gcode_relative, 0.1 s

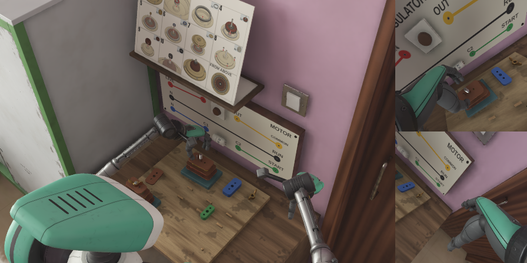R 506 -307 273, 0 0 -100, 100 0 0, 96, tips 15 -12 123, 21 106 124, 4 106 125, -13 107 122, -28 104 102. L 635 90 147, 0 -11 -99, -96 28 -3, 49, tips 15 -15 124, 24 -79 125, 6 -79 125, -10 -40 63, -22 -40 59. Base. Camera -306 -464 1385, 60 35 -72, 48 -88 -3

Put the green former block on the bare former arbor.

T2 G91 G1 X-7.0 Y-5.3 Z-3.2 A0.6 B-0.5 C-4.3 S49.3
T2 M100 (ring) 0.0 0.1 1.5
